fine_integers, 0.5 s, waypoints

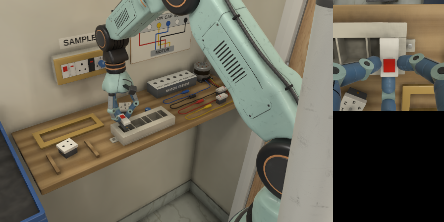R 513 -84 928, -14 5 -99, 71 70 -6, 18, tips 0 -18 146, 17 10 146, -12 7 146. Base. Camera -56 456 1470, 49 -67 -56, -79 -61 5
51312,-8395,92826,-11535,-27645,135,1843,0,-1813,14600,1739,1012,14593,-1162,666,14595,0,0,0

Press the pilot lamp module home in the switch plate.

51612,-8569,92624,-11140,-26678,293,370,0,-994,14263,743,301,14090,-247,160,14080,13,-8,-1
